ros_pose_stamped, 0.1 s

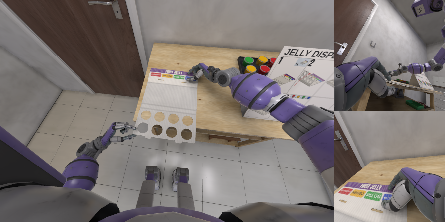R 605 -97 14, 6 70 -71, 100 -9 0, 19, tips 17 23 124, 16 70 124, 6 44 74, -10 40 66. L 265 167 1, 16 -96 -24, -70 6 -71, 8, tips 15 -30 124, 15 -64 125, 6 -44 74, -10 -40 66. Base. Head 3 65. Camera 142 4 504, 43 3 -90, 6 -100 0
right_pose: {position: {x: 0.6048, y: -0.0970, z: 0.0137}, orientation: {x: -0.681, y: -0.626, z: -0.281, w: 0.256}}
right_gripper: {position: 0.0193}
right_thumb: {thumb_x: 0.0175, thumb_y: 0.0226, thumb_z: 0.1238}
right_index: {index_x: 0.0163, index_y: 0.0702, index_z: 0.1245}
right_middle: {middle_x: 0.0062, middle_y: 0.0435, middle_z: 0.0745}
right_ring: {ring_x: -0.0100, ring_y: 0.0401, ring_z: 0.0665}
left_pose: {position: {x: 0.2646, y: 0.1669, z: 0.0009}, orientation: {x: 0.350, y: -0.706, z: 0.590, w: 0.178}}
left_gripper: {position: 0.0085}
left_thumb: {thumb_x: 0.0152, thumb_y: -0.0303, thumb_z: 0.1242}
left_index: {index_x: 0.0154, index_y: -0.0641, index_z: 0.1250}
left_middle: {middle_x: 0.0063, middle_y: -0.0435, middle_z: 0.0741}
left_ring: {ring_x: -0.0100, ring_y: -0.0401, ring_z: 0.0659}
base: {forward: 0.0000, left: 0.0000, turn_left: 0.000}
head: {pan: 0.060, tilt: 1.127}

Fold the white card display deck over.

right_pose: {position: {x: 0.6035, y: -0.0960, z: 0.0057}, orientation: {x: -0.683, y: -0.626, z: -0.276, w: 0.256}}
right_gripper: {position: 0.0252}
right_thumb: {thumb_x: 0.0134, thumb_y: 0.0187, thumb_z: 0.1248}
right_index: {index_x: 0.0148, index_y: 0.0743, index_z: 0.1255}
right_middle: {middle_x: 0.0063, middle_y: 0.0436, middle_z: 0.0745}
right_ring: {ring_x: -0.0100, ring_y: 0.0398, ring_z: 0.0658}
left_pose: {position: {x: 0.2647, y: 0.1593, z: 0.0022}, orientation: {x: 0.350, y: -0.706, z: 0.589, w: 0.178}}
left_gripper: {position: 0.0041}
left_thumb: {thumb_x: 0.0153, thumb_y: -0.0342, thumb_z: 0.1242}
left_index: {index_x: 0.0154, index_y: -0.0612, index_z: 0.1250}
left_middle: {middle_x: 0.0059, middle_y: -0.0438, middle_z: 0.0746}
left_ring: {ring_x: -0.0100, ring_y: -0.0401, ring_z: 0.0660}
base: {forward: 0.0001, left: 0.0000, turn_left: 0.000}
